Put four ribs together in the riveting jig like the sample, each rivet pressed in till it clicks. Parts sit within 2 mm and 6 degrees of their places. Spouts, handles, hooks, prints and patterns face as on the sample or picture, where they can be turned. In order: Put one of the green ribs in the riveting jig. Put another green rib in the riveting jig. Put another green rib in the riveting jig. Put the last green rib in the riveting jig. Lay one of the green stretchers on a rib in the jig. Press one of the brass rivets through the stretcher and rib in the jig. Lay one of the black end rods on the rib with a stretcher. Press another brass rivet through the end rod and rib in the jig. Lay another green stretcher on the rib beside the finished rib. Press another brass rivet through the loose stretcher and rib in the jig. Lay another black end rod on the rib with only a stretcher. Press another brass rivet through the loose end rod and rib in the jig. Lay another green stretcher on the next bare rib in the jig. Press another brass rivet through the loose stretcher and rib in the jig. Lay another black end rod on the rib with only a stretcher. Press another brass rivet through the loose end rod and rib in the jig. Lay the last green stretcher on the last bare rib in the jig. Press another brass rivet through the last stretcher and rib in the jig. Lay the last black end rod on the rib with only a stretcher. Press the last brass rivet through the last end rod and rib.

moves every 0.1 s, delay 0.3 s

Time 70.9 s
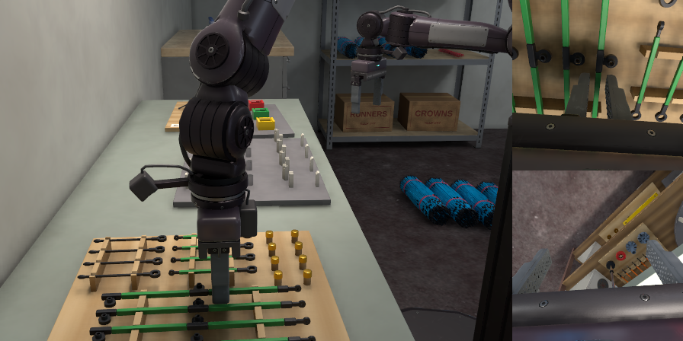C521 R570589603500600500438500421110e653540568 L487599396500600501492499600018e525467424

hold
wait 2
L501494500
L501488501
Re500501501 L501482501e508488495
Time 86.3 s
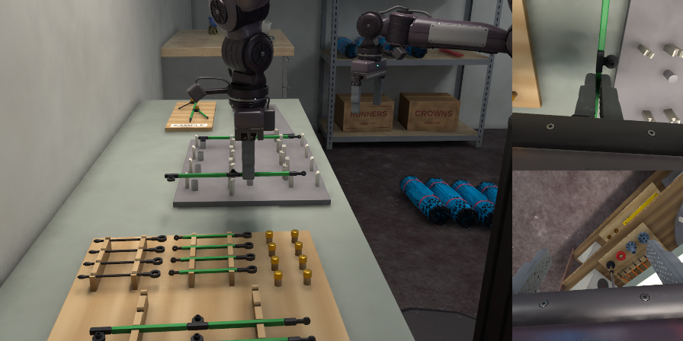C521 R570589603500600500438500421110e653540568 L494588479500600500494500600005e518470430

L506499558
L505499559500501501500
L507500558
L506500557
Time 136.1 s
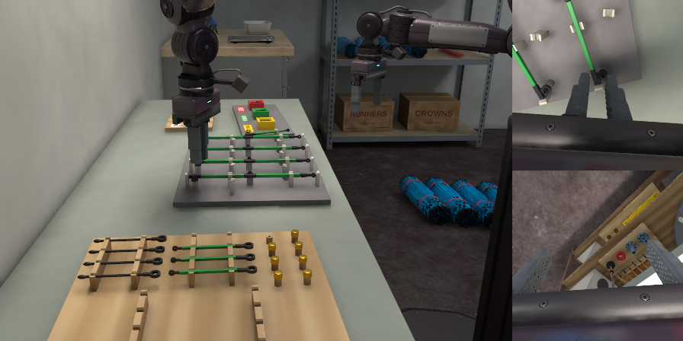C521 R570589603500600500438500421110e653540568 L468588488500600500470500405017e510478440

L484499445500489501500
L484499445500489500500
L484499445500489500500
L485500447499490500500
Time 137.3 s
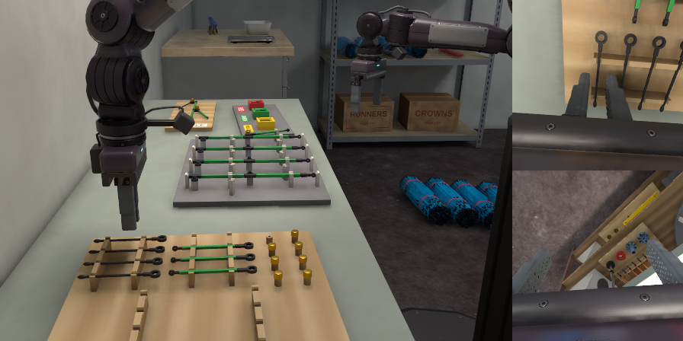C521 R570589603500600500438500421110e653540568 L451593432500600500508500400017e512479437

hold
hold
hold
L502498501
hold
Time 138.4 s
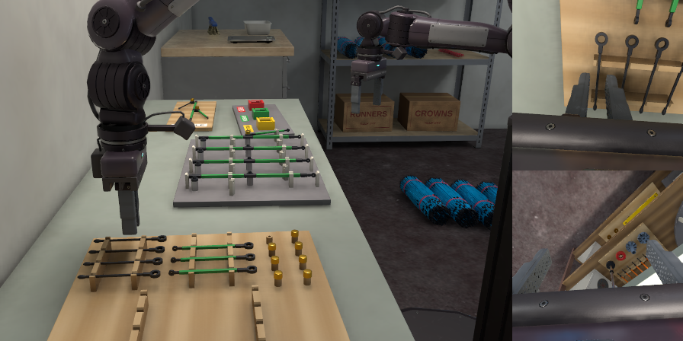C521 R570589603500600500438500421110e653540568 L451594432499600500508500400017e512480437

L501508500
L501504500
hold
hold
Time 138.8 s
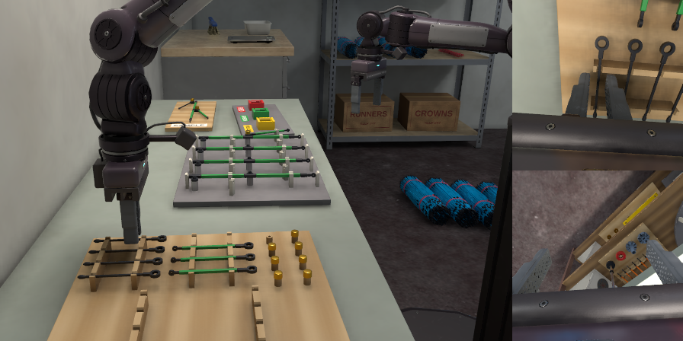C521 R570589603500600500438500421110e653540568 L451598432500600500508500400017e511482439

L501498500500500500482
hold
hold
hold
hold
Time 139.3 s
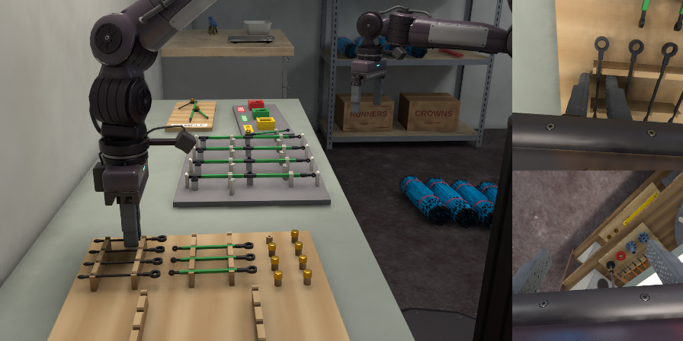C521 R570589603500600500438500421110e653540568 L451599432500600500508500400017e511483439

hold
hold
hold
L502494500
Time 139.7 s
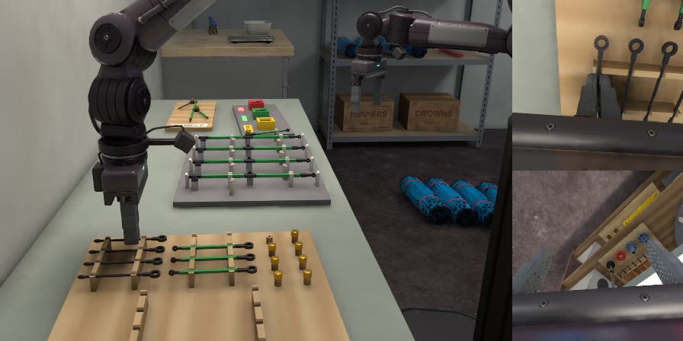C521 R570589603500600500438500421110e653540568 L451599432500600500508500400002e511483439

L502488501
L502481501
L502477502500502500500
L504480509500507500500
L505486519500514500500
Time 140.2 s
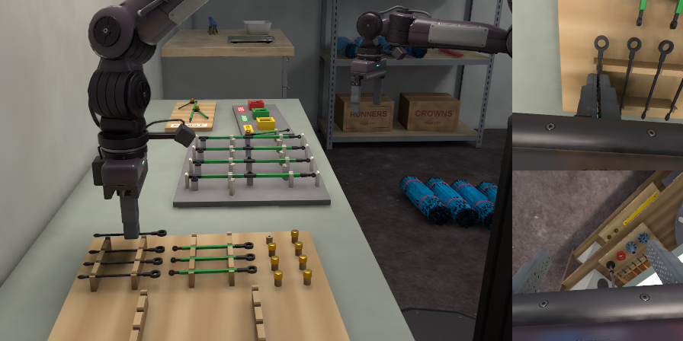C521 R570589603500600500438500421110e653540568 L451594432499600500508500400002e512480437

L507492530500525500500
L509497540500533500500
L511499546500537500500
L511500547500538500500
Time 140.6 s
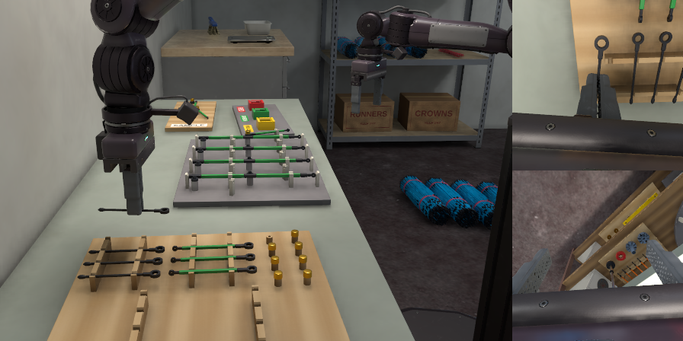C521 R570589603500600500438500421110e653540568 L452588440500600500485500401002e514475434

L511499547500538500500e492502508
L511499548500539500500
L510499548500539500500
L511500546499538500500
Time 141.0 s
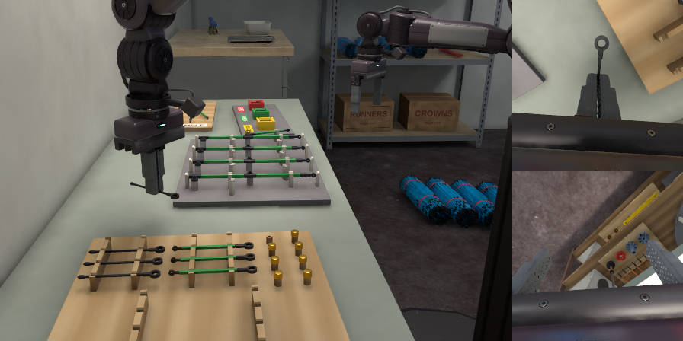C521 R570589603500600500438500422110e653540568 L457588460500600500433500426002e512475436

L511499547500539500500
L511499548500539500500
L511499548500539500500
L511499547500539500500
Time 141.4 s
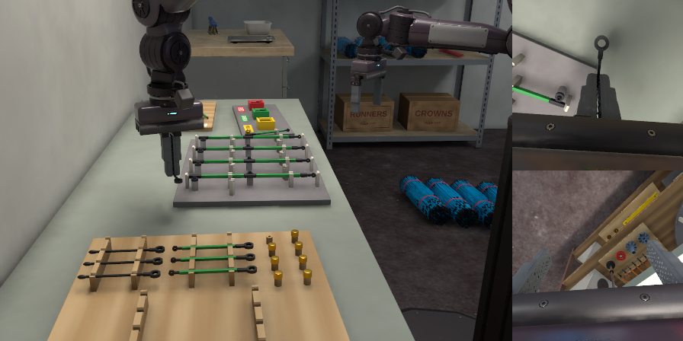C521 R570589603500600500438500421110e653540568 L461588482500600500403500477002e508478441

L511499547500538500500
L511499547500538500500e486504529
L511499548500539500500
L511499548500539500500
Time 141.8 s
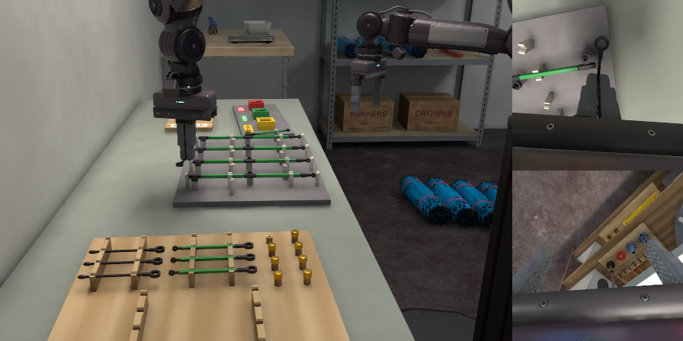C521 R570589603500600500438500421110e653540568 L465588503500600500406500535002e503482451

L511499546500539500500
L510498547500539501500
L511499547500538501500
L511499547500538500500
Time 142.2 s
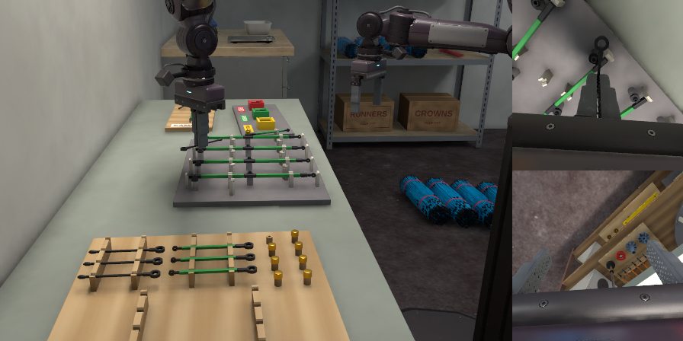C521 R570589603500600500438500421110e653540568 L469588524500600500443500583002e497484466

L511500545500538500500
L510501543500536500500
L508505534500528500500
L506508523501519500500
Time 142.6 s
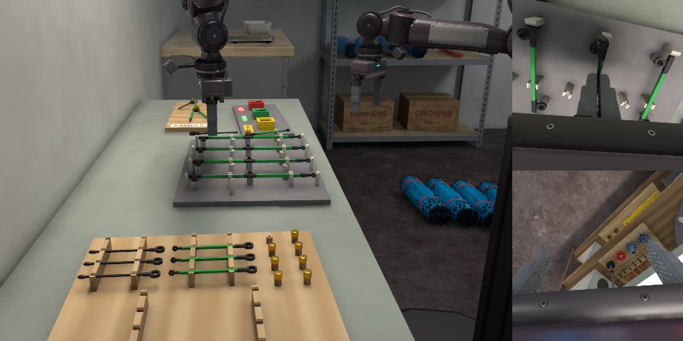C521 R570589603500600500438500421110e654540568 L473589545500600500499500600002e495485483

L503510511501510500500
L502510503e502503511
L501507500
L501503500
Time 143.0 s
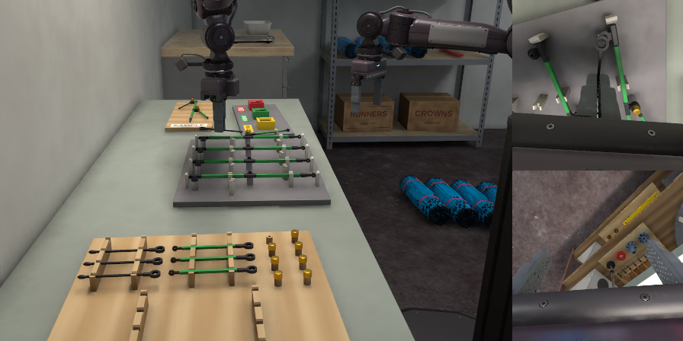C521 R570589603500600500438500421110e654540568 L475592556500600500530500595002e495487494

hold
hold
hold
hold
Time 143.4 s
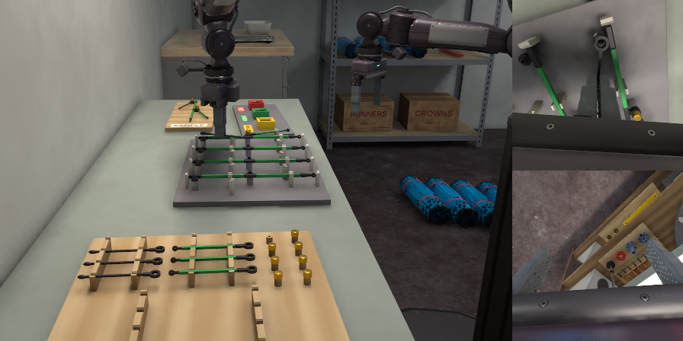C521 R570589603500600500438500421110e654540568 L475595556500600500530500595002e496487495

L501499499
hold
L501499499
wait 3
L500501499
L500503499
L501505499
L502505499
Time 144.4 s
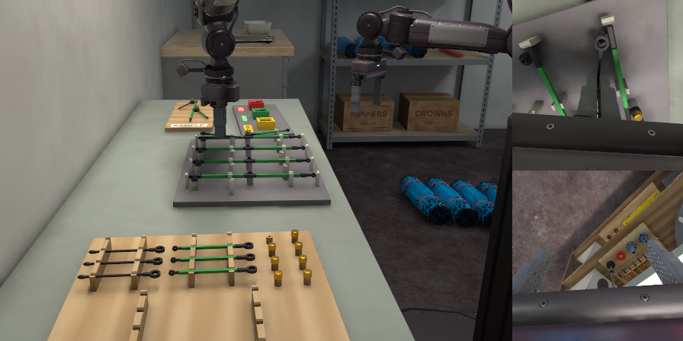C521 R570589603500600500438500421110e654540568 L475595556500600500530500595002e496487495

L501504500
L501502500
hold
hold
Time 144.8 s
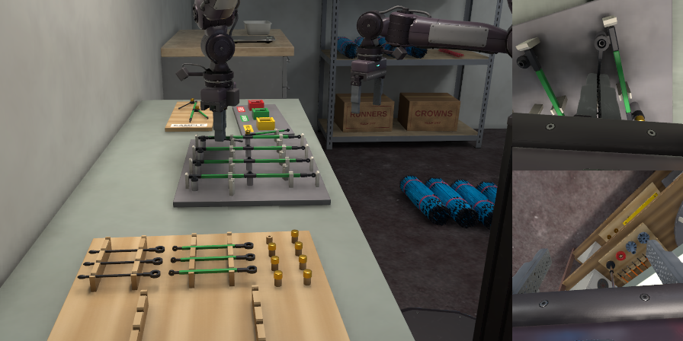C521 R570589603500600500438500421110e654540568 L475597556500600500530500595002e496489496

L501500500500500501512
hold
hold
L501501500500500500500
L501500500
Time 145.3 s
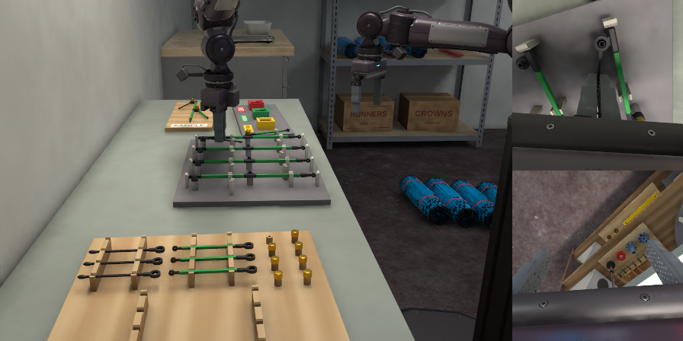C521 R570589603500600500438500421110e654540568 L475597556500600500530500595002e496489496

hold
L501496500
L501492500
L501487499
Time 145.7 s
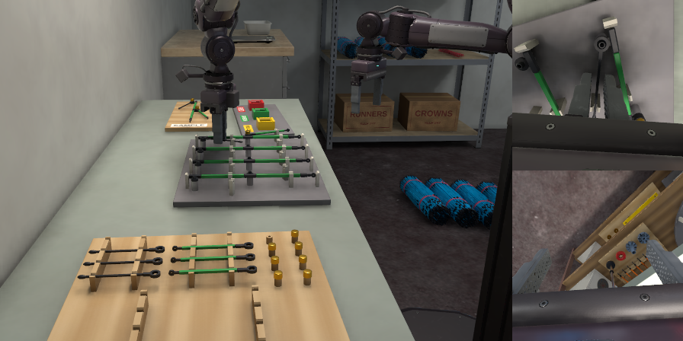C521 R570589603500600500438500421110e654540568 L475598556500600500530500595014e496489496

L502482499
L504482493500498500510
L506485483500494500500
L510491468500488500500
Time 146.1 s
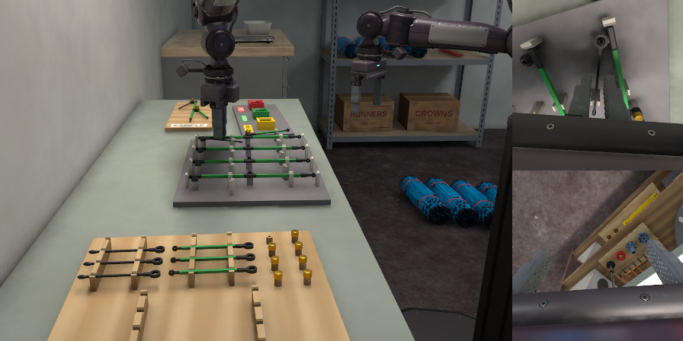C521 R570589603500600500438500421110e654540568 L475593555500600500530500595014e495486494

L515496454500482500500
L519499444500479500500
L520499441500477500500
L520500440500477499500
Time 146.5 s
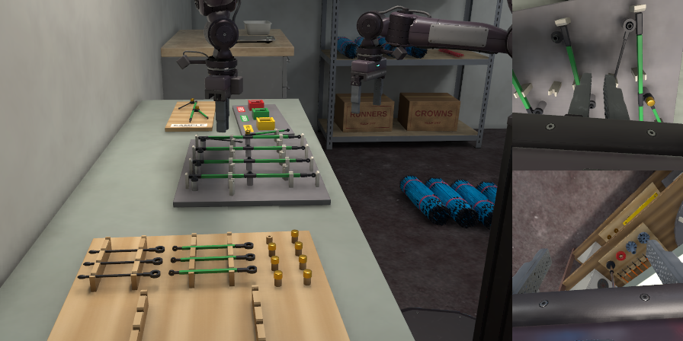C521 R570589603500600500438500421110e654540568 L479588542499600500513500599024e495484479

L520500441500477499500
L520500441500477500500
L520499440500477500500
L520499440500477500500
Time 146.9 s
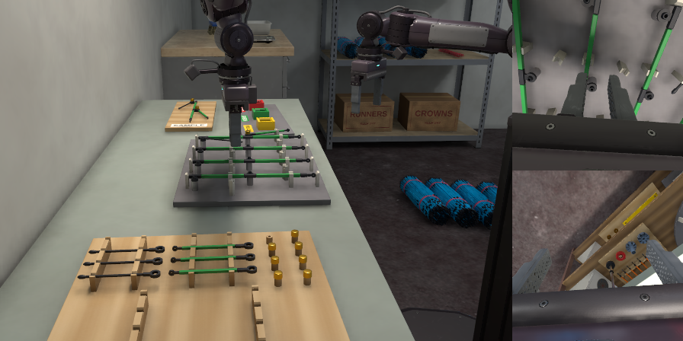C521 R570589603500600500438500421110e653540568 L488588516500600500478500597024e501481454

L521499441500477500500
L520499441500477500500
L520500440500477500500
L520500440500477500500e536477472
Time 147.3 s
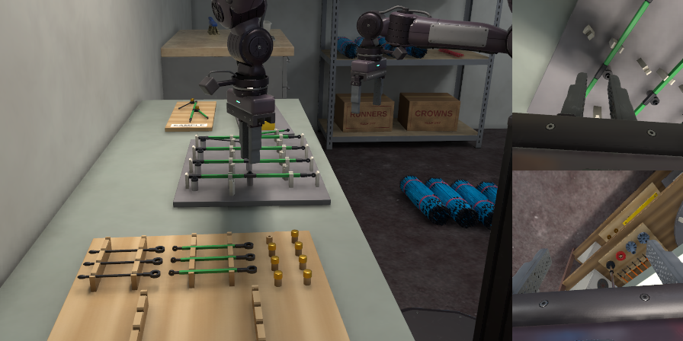C521 R570589603500600500438500421110e653540568 L496588489500600500445500583024e515473433

L520499441500477500500
L519500442500478500500
L520501443500478499500
L517503451500481500500
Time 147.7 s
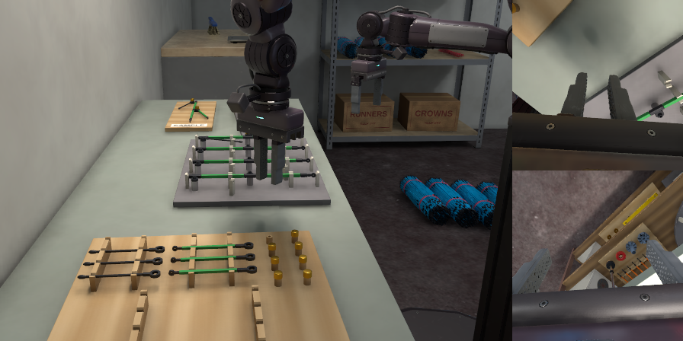C521 R570589603500600500438500421110e653540568 L505588463499600500419499558024e531462421

L512507464500486500500e513495495
L507510478500492500500
L503511491
L502509498499499500500
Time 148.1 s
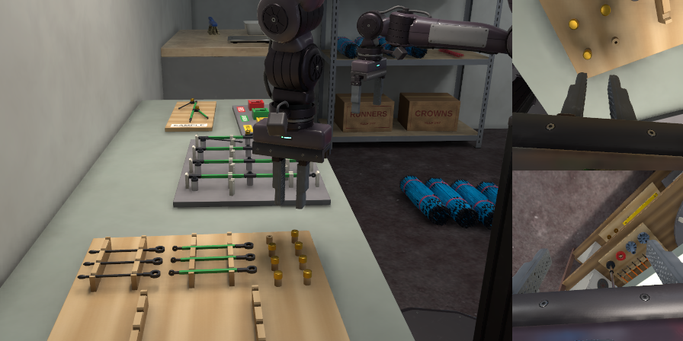C521 R570589603500600500438500421110e653540568 L512590441500600500406500533024e540455417

L501505501
hold
hold
hold
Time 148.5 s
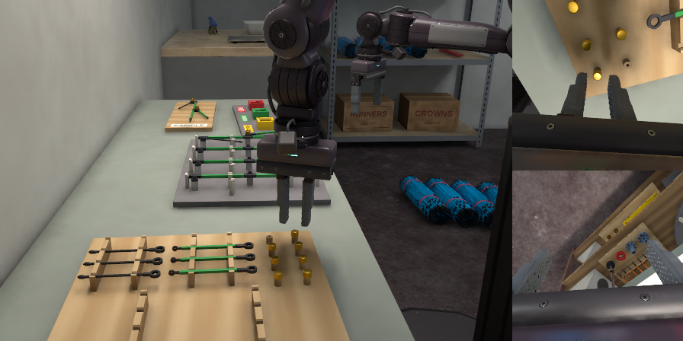C521 R570589603500600500438500421110e653540568 L513595439500600500405500530024e538457418

hold
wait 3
L501500501
hold
hold
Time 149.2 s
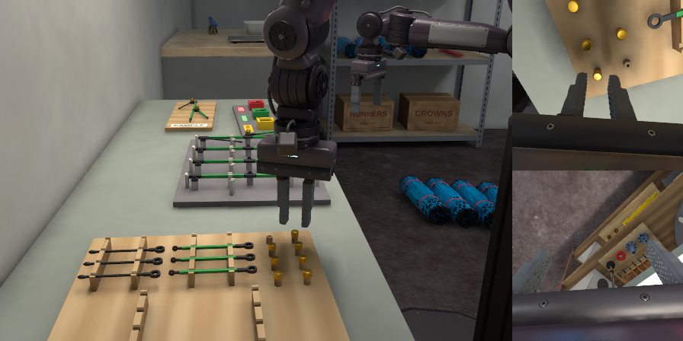C521 R570589603500600500438500421110e653540568 L513595439500600500405500530024e538457418

hold
L501501500
L501504500
L502508500
L502510499
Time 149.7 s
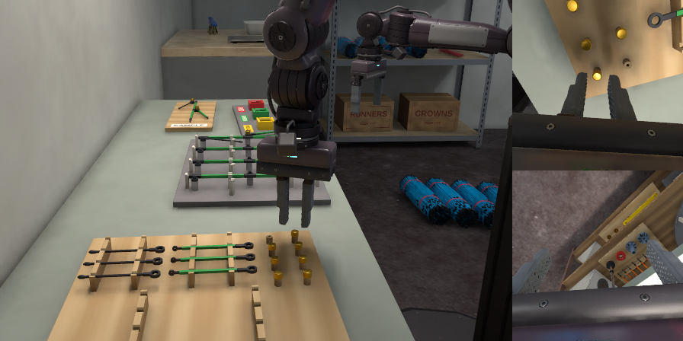C521 R570589603500600500438500421110e653540568 L512595439500600500405500530024e538458418

L501508499
L501504500
hold
hold
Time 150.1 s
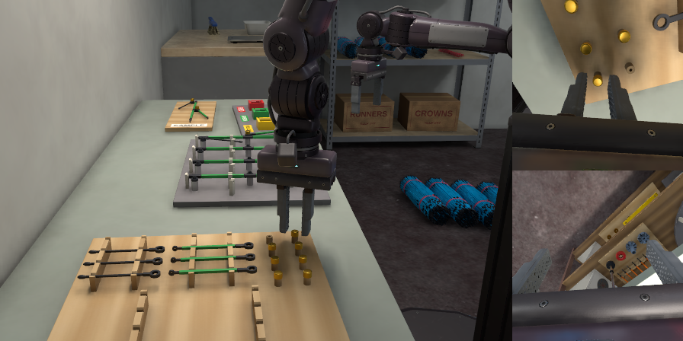C521 R570589603500600500438500421110e653540568 L512599439500600500405500530024e534460419

L501499500500500500476
hold
hold
hold
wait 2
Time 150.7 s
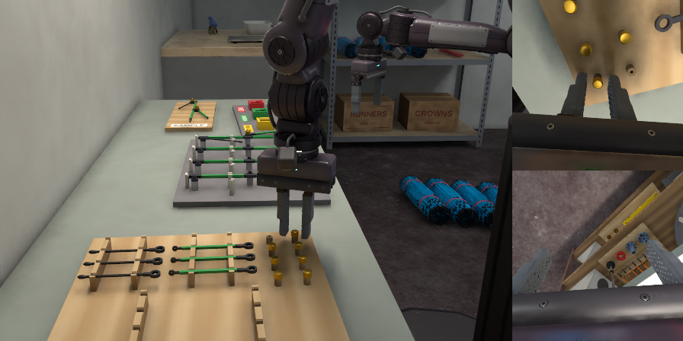C521 R570589603500600500438500421110e653540568 L513600439500600500405500530024e534460419

hold
hold
L501494500
L501488500
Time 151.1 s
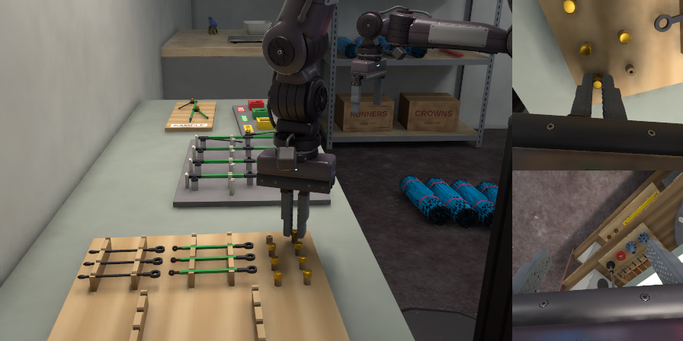C521 R570589603500600500438500421110e653540568 L513600439500600500405500530010e534460419

L501481501
L501476503
L498479511500496500500
L493486521500492500500
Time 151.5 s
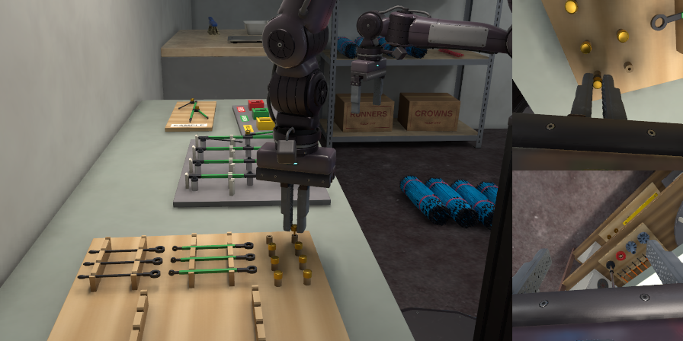C521 R570589603500600500438500421110e653540568 L512595439500600500405500530010e538457418

L486493535500487500500
L481498548500482500500e480520506
L480499554500480500500
L480499555500480500500
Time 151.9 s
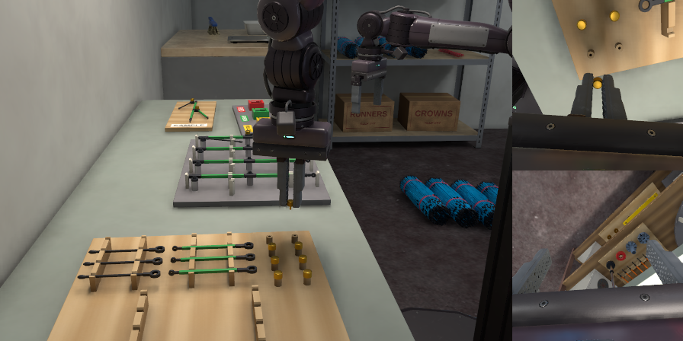C521 R570589603500600500438500421110e653540568 L509588448500600500402500518010e538457418

L480499556500479500500
L479499556500479500500
L480499555500479501500
L480499555500479501500
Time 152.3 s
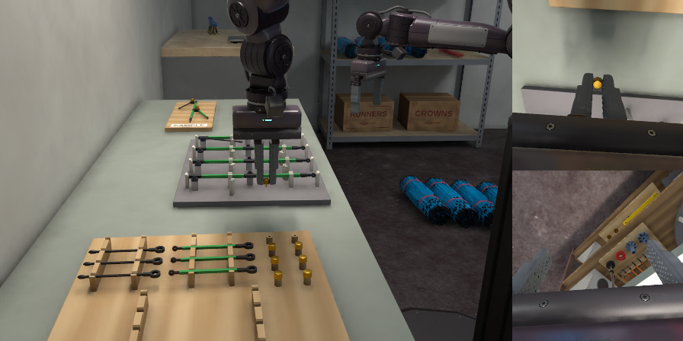C521 R570589603500600500438500421110e653540568 L499588473500600500401500488010e524467425

L480499555500479500500
L480499556500479500500
L480499555500479500500e473513545
L479499555500479501500e476511549
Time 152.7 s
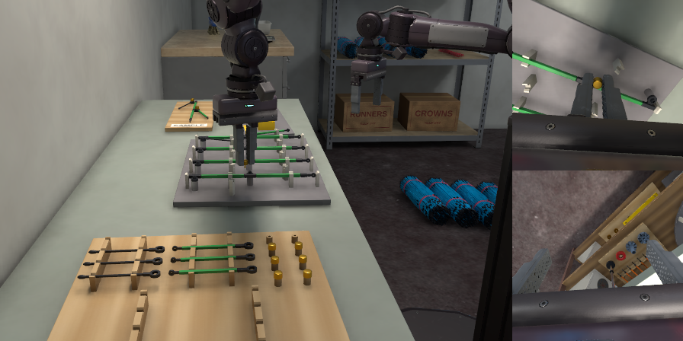C521 R570589603500600500438500421110e653540568 L489588497500600500410500457010e509475440

L479499555500478501500e481512549
L480499555501479500500e485512551
L480499555501479500500
L479498555500479501500
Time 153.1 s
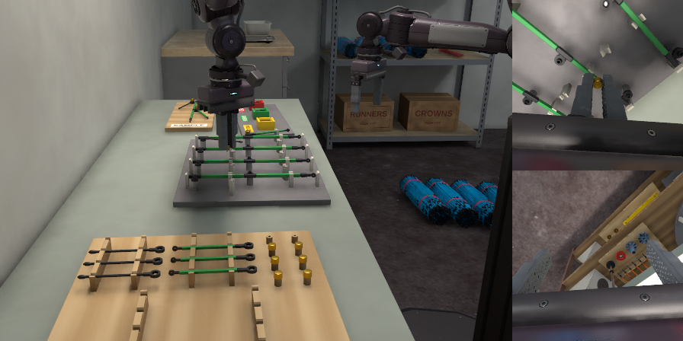C521 R570589603500600500438500421110e653540568 L479589522500600499429499430010e498481461

L481499554500480501500
L482499550500481501500
L486500539500485500500
L491500526500490500500
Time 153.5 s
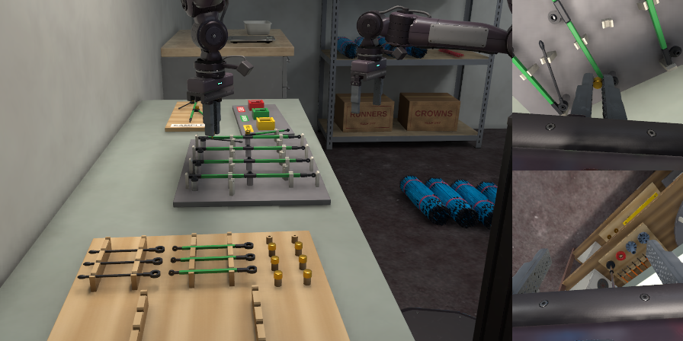C521 R570589603500600500438500421110e654540568 L470589546500600500454500411010e495486485

L496500513500495501500
L499500503
L500500499
L500500499501500500500
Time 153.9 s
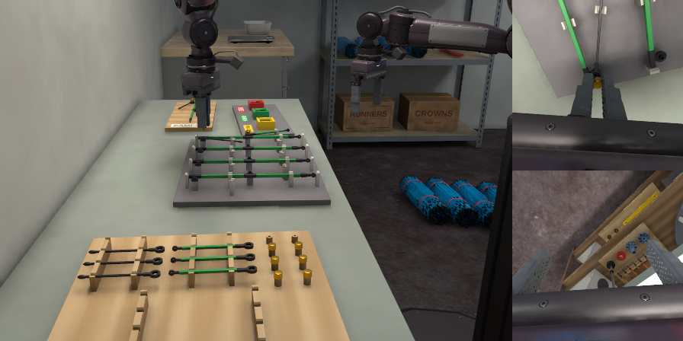C521 R570589603500600500438500421110e654540568 L465589559500600499470499405010e497489500

L501500500
hold
hold
hold
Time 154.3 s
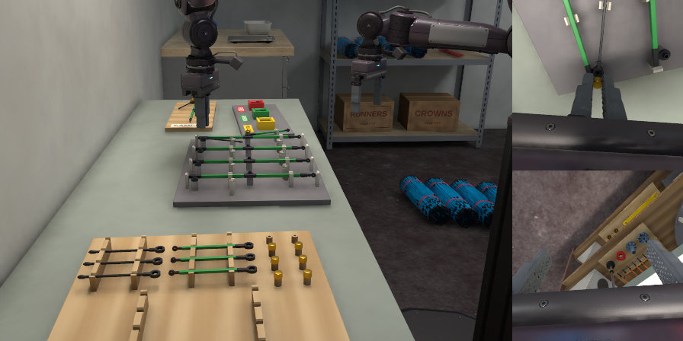C521 R570589603500600500438500421110e654540568 L465589559500600500470500405010e497489500

hold
hold
L501499499
hold
L502499499
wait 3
L501500499
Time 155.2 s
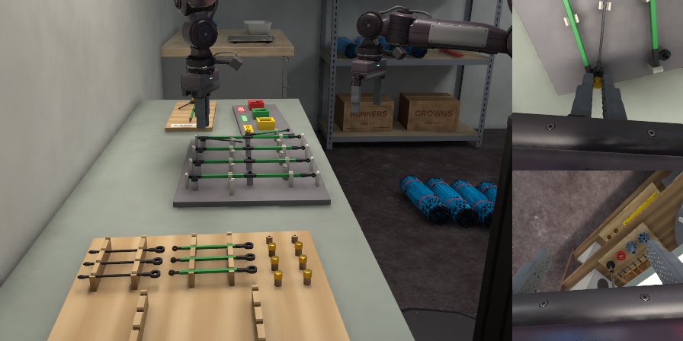C521 R570589603500600500438500421110e654540568 L465589559500600500470500405010e497489500

L501502499
L501506500
L501508500
L502508499
L502508499
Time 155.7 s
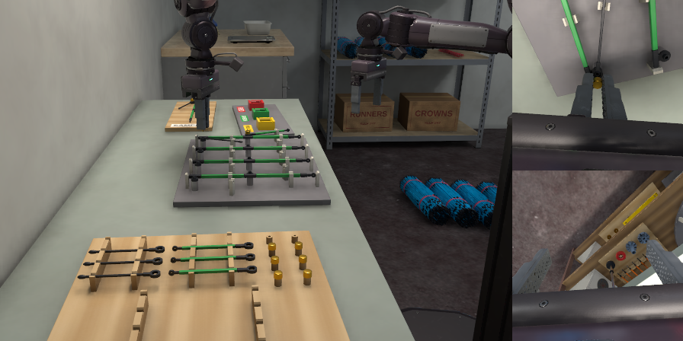C521 R570589603500600500438500421110e654540568 L465591559500600500470500405010e497490500

L501505500
L501502500
hold
hold
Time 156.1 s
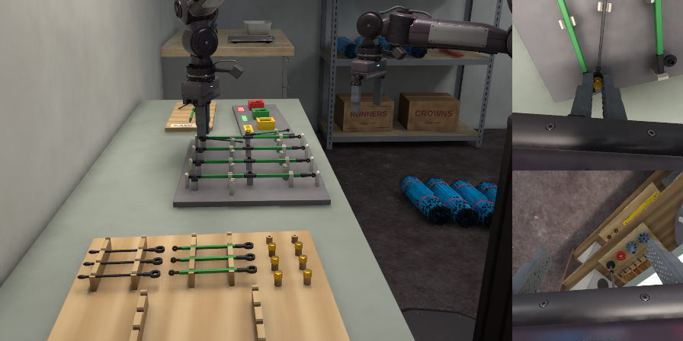C521 R570589603500600500438500421110e654540568 L465595559500600500470500405010e498492502

hold
L501501499
L501503500
L502505500
L502507499
L502508499
